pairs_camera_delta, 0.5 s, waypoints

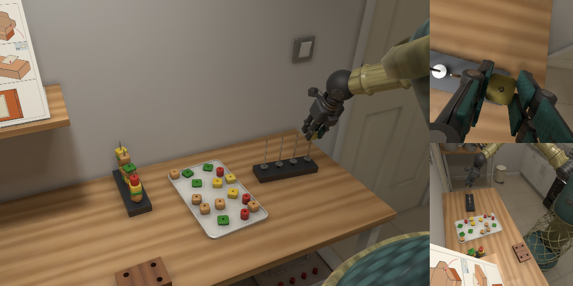R 326 -40 1253, -13 53 84, 96 -15 25, 30. Base. Camera 814, 1 -83 -55

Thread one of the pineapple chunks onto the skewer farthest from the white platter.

position x=-1 y=+65 z=+43 rotation rx=+0.2 ry=-0.2 rz=-0.3 grip=-2 | base forward=+0 left=+0 turn_left=+0.0
